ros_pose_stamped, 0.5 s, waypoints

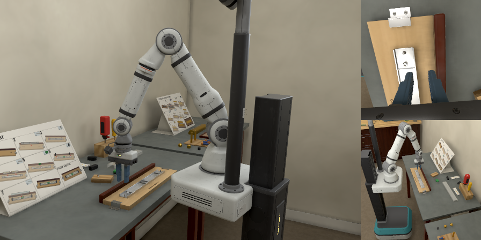R 365 244 77, 0 0 -100, 98 22 0, 24. Base. Camera -566 1136 587, 58 -79 -20, -80 -59 3
pose: {position: {x: 0.3654, y: 0.2436, z: 0.0770}, orientation: {x: -0.624, y: -0.781, z: 0.001, w: 0.001}}
gripper: {position: 0.0237}
base: {forward: 0.0000, left: 0.0000, turn_left: 0.000}

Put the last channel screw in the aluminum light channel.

pose: {position: {x: 0.5442, y: 0.2040, z: 0.0835}, orientation: {x: -0.624, y: -0.781, z: 0.002, w: 0.000}}
